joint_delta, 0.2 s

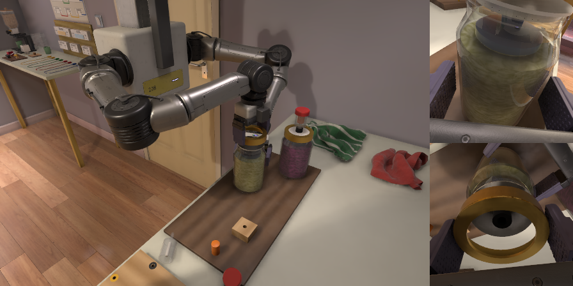R joints 87 26 -80 96 -92 99 -98, 531 -81 205, 0 0 -100, 22 98 0, 89. L joints 86 26 -123 103 -74 -29 -24, 518 -48 94, 37 -92 -11, -93 -37 0, 94. Torso joints 418. Base. Camera 856 -674 595, -52 67 -53, 80 60 -2

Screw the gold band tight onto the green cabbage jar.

R493501496502494494500488 B500500500
